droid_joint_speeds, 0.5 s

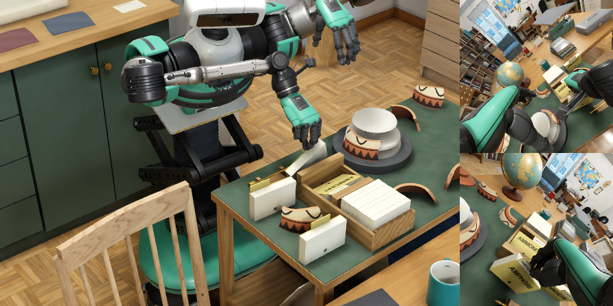R joints 136 28 -98 108 -103 78 -102, 546 8 133, 3 1 -100, 100 9 3, 0, tips 15 41 124, 23 53 125, 6 51 125, -10 43 56, -22 42 51. L joints 154 48 -84 108 100 -100 61, 463 133 323, 0 0 -100, -100 0 0, 96, tips 15 12 123, 21 -106 124, 4 -106 125, -13 -107 122, -28 -104 102. Torso joints 107. Base. Camera 1819 -1005 1235, -70 43 -57, 53 85 -2

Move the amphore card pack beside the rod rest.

[0.13, -0.30, -0.14, 0.07, -0.19, 0.20, 0.24, 1.00, 0.000, 0.000, 0.000, 0.000, 0.000, 0.000, 0.000, 0.000, 0.000, 0.000, 0.000, 0.000, 0.000, 0.000, 0.000, 0.00, 0.00, 0.00, 0.00, 0.00, 0.00, 0.00, 0.00, 0.000, 0.000, 0.000, 0.000, 0.000, 0.000, 0.000, 0.000, 0.000, 0.000, 0.000, 0.000, 0.000, 0.000, 0.000, 0.000, 0.000, 0.000, 0.000]
